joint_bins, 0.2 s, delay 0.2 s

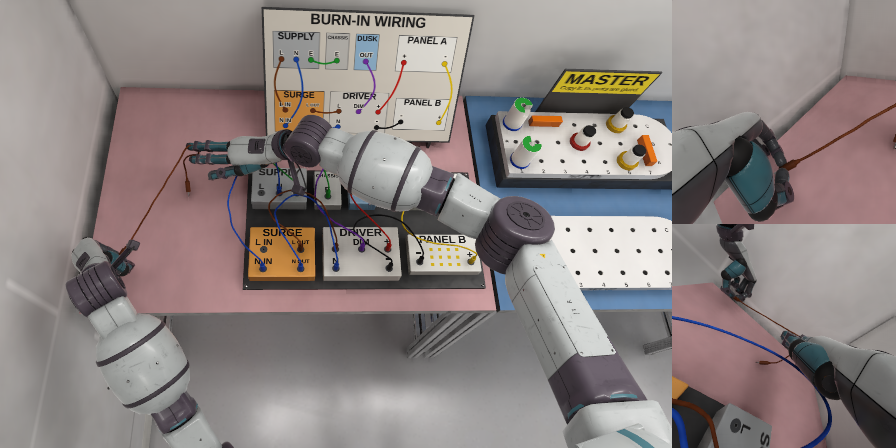R joints 81 13 -79 63 77 -37 -27, 870 157 118, 30 9 -95, 35 92 19, 35, tips 72 128 91, 37 177 120, 6 190 125. L joints 31 15 18 94 8 -79 33, 736 490 45, 20 -27 -94, -72 -70 5, 0, tips 25 -45 132, 28 -69 135, 9 -56 78. Torso joints 552. Base. Camera 216 198 1201, 38 -18 -91, -28 -96 7

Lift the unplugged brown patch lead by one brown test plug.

128 128 128 128 128 128 128 75 128 128 128 128 128 128 128 128 128 127 129 129 128 129 128 127 0 128 128 128 128 128 128 128 128 128 128 128 128 128
